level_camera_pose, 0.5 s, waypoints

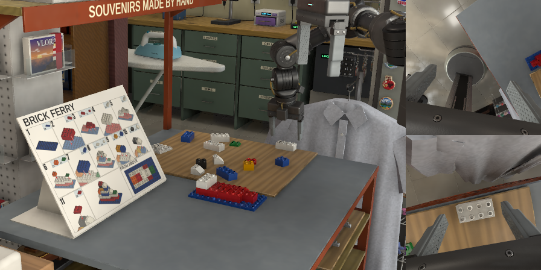R 298 579 1895, 12 97 23, 89 0 -46, 83. L 216 191 1078, 0 100 0, -31 0 95, 110. Base. Camera 639, 1 30 95, 100 -3 0
R575645724512597523589500454083 L554548519500600500469500595110 B500500500

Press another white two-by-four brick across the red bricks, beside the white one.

R575648723512597523589500454083
